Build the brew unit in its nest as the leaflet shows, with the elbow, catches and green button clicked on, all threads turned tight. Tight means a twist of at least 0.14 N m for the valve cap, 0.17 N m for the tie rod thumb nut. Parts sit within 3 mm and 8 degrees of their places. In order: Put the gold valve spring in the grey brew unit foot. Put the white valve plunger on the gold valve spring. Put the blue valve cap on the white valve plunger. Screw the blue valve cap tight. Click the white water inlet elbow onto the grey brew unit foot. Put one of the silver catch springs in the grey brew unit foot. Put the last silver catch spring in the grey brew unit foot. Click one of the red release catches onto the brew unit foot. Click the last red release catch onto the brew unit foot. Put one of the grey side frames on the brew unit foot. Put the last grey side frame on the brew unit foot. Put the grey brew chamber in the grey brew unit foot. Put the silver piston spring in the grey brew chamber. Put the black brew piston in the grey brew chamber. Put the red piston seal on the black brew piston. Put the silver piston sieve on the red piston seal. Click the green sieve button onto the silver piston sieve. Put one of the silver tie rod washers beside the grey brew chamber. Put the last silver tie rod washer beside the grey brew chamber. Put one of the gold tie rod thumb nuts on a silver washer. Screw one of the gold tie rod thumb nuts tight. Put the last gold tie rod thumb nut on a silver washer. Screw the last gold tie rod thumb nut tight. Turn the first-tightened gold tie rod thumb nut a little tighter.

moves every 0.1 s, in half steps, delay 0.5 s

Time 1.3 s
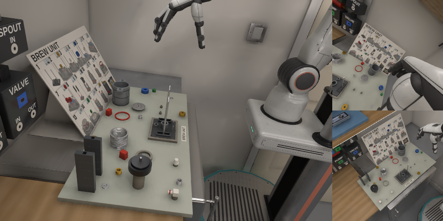C530 R520551465501600501401500516136t521485675i530648677m506649678r482650673l460647646e657483462

hold
R500500502 B500504500
B499514500
B497528500
R502498494 B495541500
B494551501
B494557501
B494559500
B494559500
B494554500
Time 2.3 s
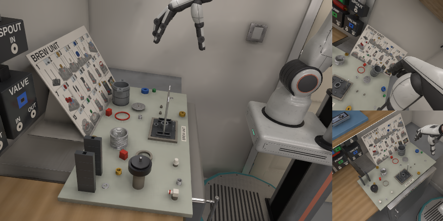C530 R520551455501600500401501516136t521485675i530648677m506649678r482650673l460647646e656483451

B495545500
B496535500
B498523501
hold
hold
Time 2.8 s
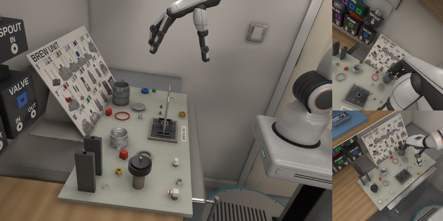C530 R518551422501600501401500516136t521485675i530648677m506649678r482650673l460647646e655483420

hold
hold
hold
hold
hold
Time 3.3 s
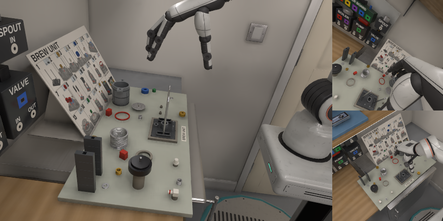C530 R518551412501600501401500516136t521485675i530648677m506649678r482650673l460647646e654483409

hold
Rm500498500
Ri497500500m500479499r500489502l500498501
Ri494500500m500443482r500447494l502472509
Ri493500499m502424449r502412457l508428497
Ri495500499m503440433r504426428l510413459
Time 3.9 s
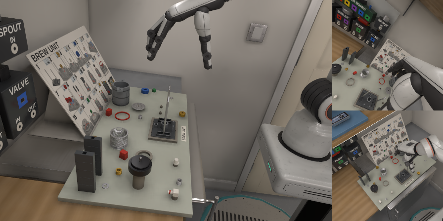C530 R518551412501600501401500516136t521485675i530648677m506649678r482650673l460647646e654483409

Rm503472449r502465437l506443434
Rr501494468l502481447
Rm500499494r501499493l500500476
Rm500500498r501500497l501500497
Rr501500497l501500497
hold
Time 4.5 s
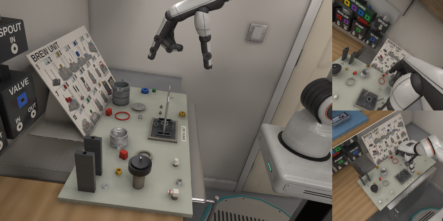C530 R518551412501600501401501516101t521484675i522648676m508565619r485557616l469560626e654483409

Rr500500497
Rr500500497l500501498
hold
Rr499501498
hold
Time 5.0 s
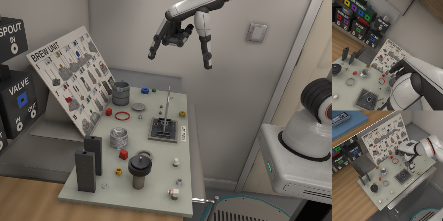C530 R518551412501600501401500516100t521484675i522648676m509562606r486556598l470554587e654483409

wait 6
R496502492500506500500t500504501i499489502
R487504483502512500500t500509501i499483502
R483508475502516500500t500511501i500482501
R481510471502520500500t500513500i500487500
R474514463504526498500t500512500i500488500
R468518454504530498500t500513500i500486500
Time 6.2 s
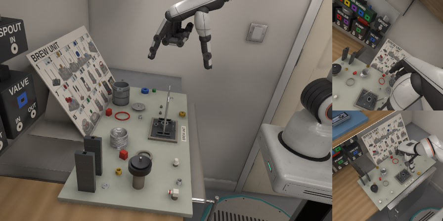C530 R517551411501600501402500517098t521485675i522646677m509562606r486557594l470555585e654483410

R463522450504532498500t500513500i500487497
R463524448504536498500t500512500i500488489
R461524448504536498500t500511500i502488480
R461524448504536496500t500510496i502489483
R461524446504536496500t500510489i502490490
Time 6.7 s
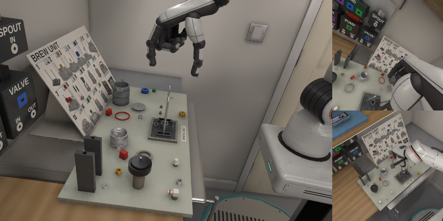C530 R510555402502600503408501539065t522505677i521620678m509562606r486557594l470555585e643481411

R461524446504536496500t501511482i501490498
R461524448504536496500i501494500
R461526450502536496500t501508489i500495500
R464532452502534496500t501510495
R466536458502532496500t501509497i500498500
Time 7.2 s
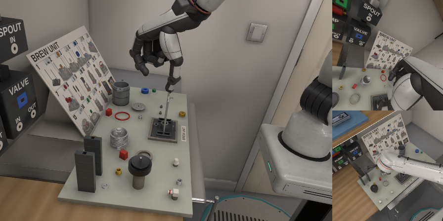C530 R499561387506600506427500568036t522523673i523599657m509562605r486557594l470555585e619483402

R468542460502530496500t501507499
R472546463500526496500t500498499i500497499r500500499
R483554475500518498500t500501498i501492497m500500497r500501497l501501497
R489562487500512500500t500502500i500500499m500500501r501500500l501500500
R496566492498508500500t501505499i501498499m500500499r500500499l501500500
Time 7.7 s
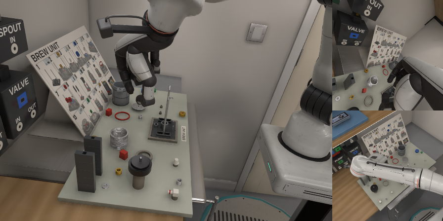C530 R489569373511599506454500589017t524539655i524592657m509562605r486557594l470555585e594495388

R498564494498504500500t500502501i499504501m500500502r500500502l500499502
R500564498t500500501l500500501
R502566500r500500501
R502560502
R502554502
